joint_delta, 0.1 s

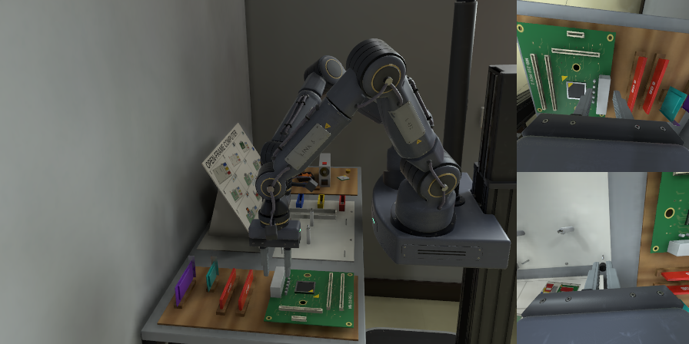R joints -34 68 17 74 -36 60 67, 429 165 64, 0 -1 -100, 0 100 -1, 12. L joints 21 27 -2 106 -26 43 -95, 411 371 75, -1 0 -100, 100 -1 -1, 38. Torso joints 499. Base. Camera 257 1326 679, 18 -92 -35, -98 -17 -5

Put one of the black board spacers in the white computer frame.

R501512494503496484502488
